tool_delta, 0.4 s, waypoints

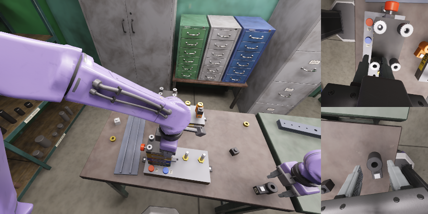R 458 594 123, 0 100 0, 12 0 -99, 54. L 31 471 211, 0 100 -1, 21 1 98, 26. Base. Camera 670, 0 74 67, 100 0 0

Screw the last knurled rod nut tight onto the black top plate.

R500500500500500500500 L500502499499500445500 B500500500
